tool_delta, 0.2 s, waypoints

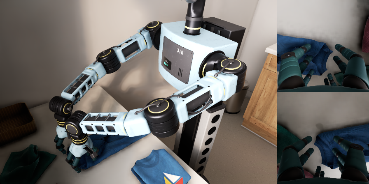R -280 724 629, 3 100 -3, 88 -1 47, 53, tips 18 -35 131, 19 34 131, -19 34 131, -19 -34 131. L -206 723 547, -3 100 3, -66 1 -75, 60, tips 18 38 131, 19 -38 131, -19 -38 131, -19 37 131. Base. Camera 759, 1 56 83, 100 -3 0

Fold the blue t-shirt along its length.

R500498513501500505501t500500500i500501500m500500500r500499500 L499500513499501494501t500500500i500499500m500500500r500500500 B500500500
